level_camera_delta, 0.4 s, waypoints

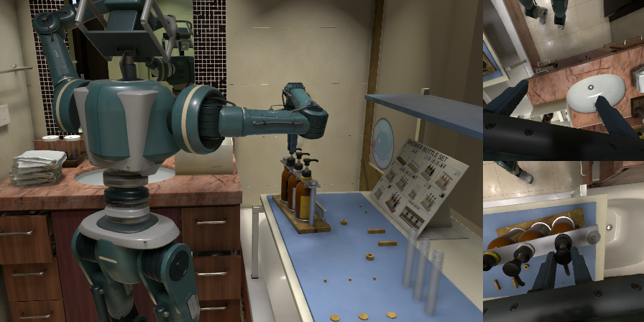R 187 370 1445, -1 100 1, -20 -1 98, 24. L -376 48 1508, 0 100 0, -90 0 43, 110. Base. Camera 1462, 0 28 96, 100 0 0

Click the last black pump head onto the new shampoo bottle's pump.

R501508499498500501491 L503500502500500500500 B500500500
